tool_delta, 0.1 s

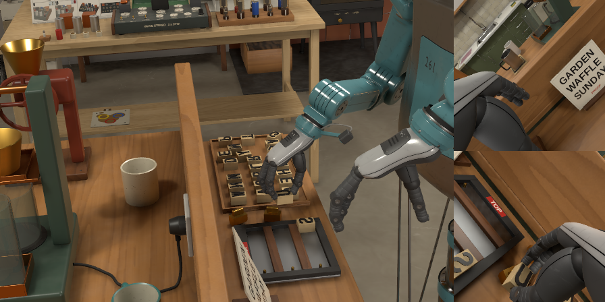R 84 785 1379, -4 100 -1, -95 -4 -31, 31, tips 15 24 124, 22 70 125, 4 69 125. L 186 541 867, 0 100 0, 100 0 2, 96, tips 15 12 123, 21 -106 124, 4 -106 125. Base. Camera 853, -2 44 90, 100 5 0

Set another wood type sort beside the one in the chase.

R549492499499499503485t502517495i499488497m500494498 L500500500 B500500500
